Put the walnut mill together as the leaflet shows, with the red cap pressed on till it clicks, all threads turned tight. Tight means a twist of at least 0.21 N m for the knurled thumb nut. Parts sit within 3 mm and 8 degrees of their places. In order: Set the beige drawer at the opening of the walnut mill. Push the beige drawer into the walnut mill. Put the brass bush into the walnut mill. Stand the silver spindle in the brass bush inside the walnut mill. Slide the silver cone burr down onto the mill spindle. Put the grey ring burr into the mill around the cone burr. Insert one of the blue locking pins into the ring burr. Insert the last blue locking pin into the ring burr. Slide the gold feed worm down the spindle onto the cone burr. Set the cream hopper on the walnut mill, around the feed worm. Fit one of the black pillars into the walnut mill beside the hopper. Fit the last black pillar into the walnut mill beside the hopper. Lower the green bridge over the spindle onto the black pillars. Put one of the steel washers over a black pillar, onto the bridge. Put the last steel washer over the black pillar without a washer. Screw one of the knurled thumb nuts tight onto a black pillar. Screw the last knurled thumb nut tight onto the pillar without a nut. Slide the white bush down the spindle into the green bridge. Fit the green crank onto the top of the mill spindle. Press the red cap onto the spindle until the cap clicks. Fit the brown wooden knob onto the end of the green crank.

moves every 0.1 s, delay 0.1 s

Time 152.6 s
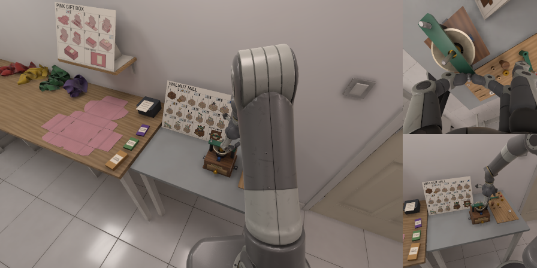C548 R540685391500600499587500550007t500482658i530605672m500513660r470612668e526547321

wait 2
Rm500496498r500499501
R500501500t500501499i500502499m500499499r500499500
Rt500499500i500501500m500501500r500501500
R501499500t500498500m500502500
R501494500t500496500m500504500r500500501
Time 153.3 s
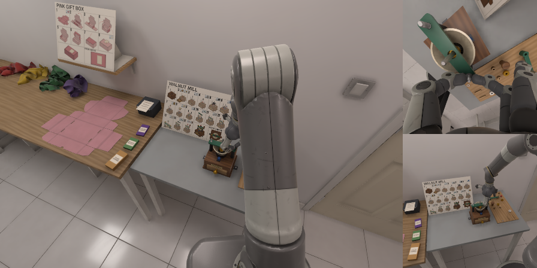C548 R540685391500600499587500550007t500482658i530606672m500513660r470611668e526548322

R502489497t500495500i500499500m500505500
R508488488500498500500i500508494m500506500r500506496
R515492478500496500500i500513491m500505500r500507494
R520504470500495500500i500515489r500510492
R521516467500494500500i500511491r500509492
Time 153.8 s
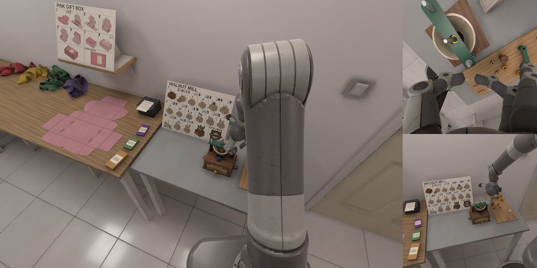C548 R545681384500600500585500553019t500477658i530615665m500520660r470614666e528543317

R519526467500494500500i500507494r500509492
R517532469500494500500i500505496r500509492
R515536472500494500500r500507494
R514539475500494500500i500501499
R512542478500494500500r500505496
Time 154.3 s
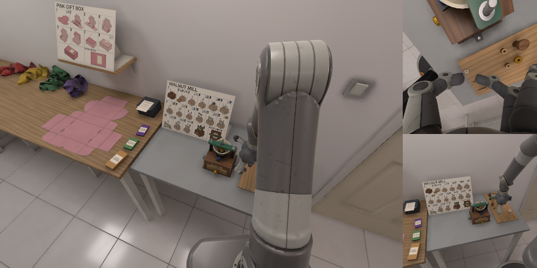C548 R555698367500600500578500563021t500477658i530624657m500521660r470621660e536544318

R511542481500495500500i500501499
R509538484500495500500i500503497r500502498
R506532487500496500500i500503497
R504524491501497500500
R502517496i500503497
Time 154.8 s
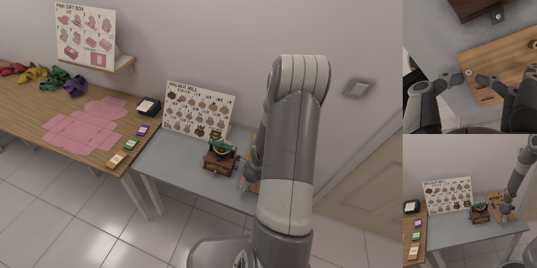C548 R559719358500600500571500570021t500477658i530622659m500521660r470624657e546555329

R501509499
hold
hold
R500499500
hold
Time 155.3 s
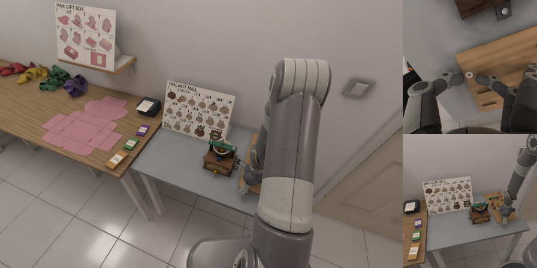C548 R560722357500600501571500571021t500477658i530622659m500521660r470624657e549558332

R500503500
R500505500499500500500
R501505500
R500504500
hold
hold
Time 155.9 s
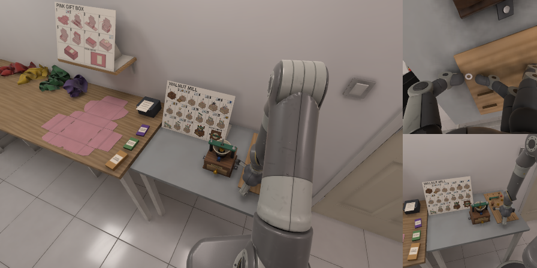C548 R560724358500600500571500571021t500477658i530622659m500521659r470624657e549559333

Rt500505501i500503498m500496501
R500501500
Rt500504500
Rt500504500m500495500
Rm500495500
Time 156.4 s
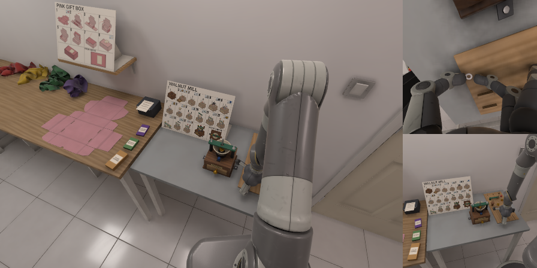C548 R560724358500600500571500571013t500481658i530624657m500518660r470624657e549559333

Rt500503500m500495500
R500501500t500503500m500495500
Rt500500499i500499501m500499499
R500501500t500502498i500494505m500496497r500495504
Ri500493506r500493506
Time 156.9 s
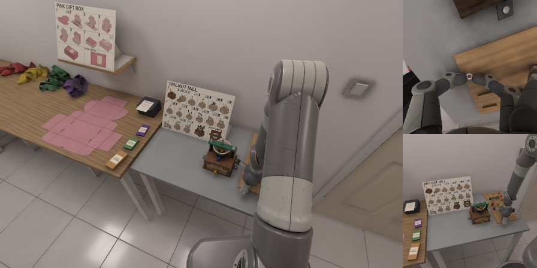C548 R560723358500600500571500571008t500482658i530624657m500514660r470624657e549559333

Rt500503499i500492506m500495498r500493506
Ri500492506r500492506
Ri500492506r500492506
Ri500492506r500492506
R499501498t500503498i500492505r500492506
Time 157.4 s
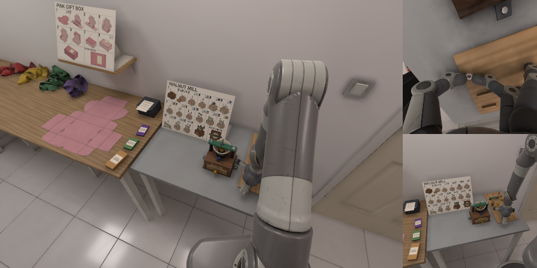C548 R560723358501600501571499570008t500482658i530617663m500513660r470617663e549559333

R499499498i500492505
R498496499i500492505r500492505
R495490502i500492505r500492505
R490484508
R485476513i500494504r500493504
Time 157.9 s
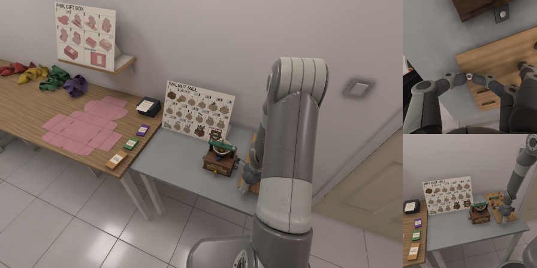C548 R559720358500600500571500570008t500482658i530607669m500514660r470608670e547557331

R480468517i500494503
R476462520
R475459522i500497502r500497502
R474458522
R474458522
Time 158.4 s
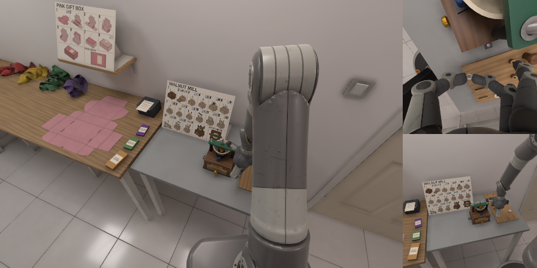C548 R547700369500600500571500570008t500482658i530601673m500514660r470602673e534547322

R474459522
R474459523
R474460524
R473462525
R469472528
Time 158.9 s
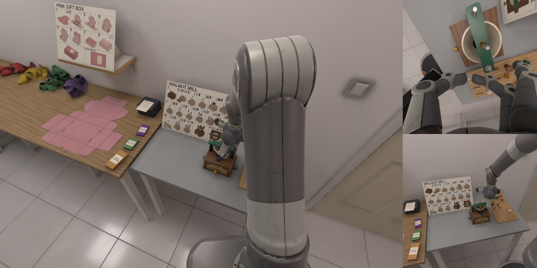C548 R532677382500600500571500570008t500482658i530600674m500514660r470600674e526540312

R465486534
R467500535
R473510532
R481513524
R488512515
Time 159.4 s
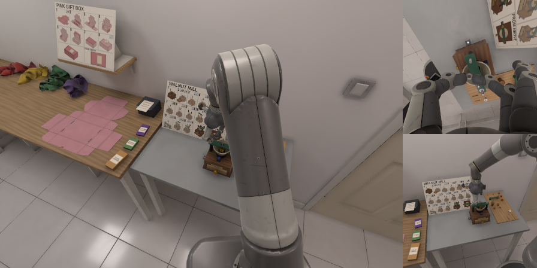C548 R516674399500600499571500571008t500482658i530600674m500514660r470600674e518546318

R494510508
R498509503
R501507500
R501503499
hold
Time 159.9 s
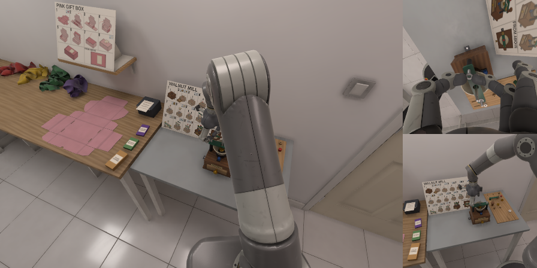C548 R514679402500600499571500570008t500482658i530600674m500514660r470600674e516551323

hold
hold
R500502500
R500504500
R500505500
R500505500
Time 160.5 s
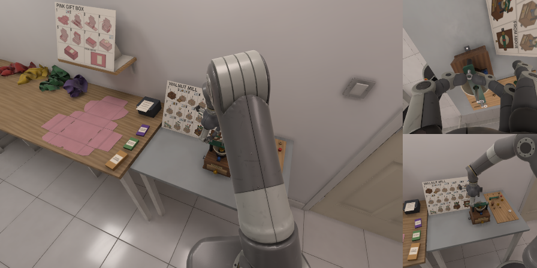C548 R514680402500600500571500571008t500482658i530600674m500514660r470600674e516551324

R500507500
R500508500
R500509500
R500509500
hold
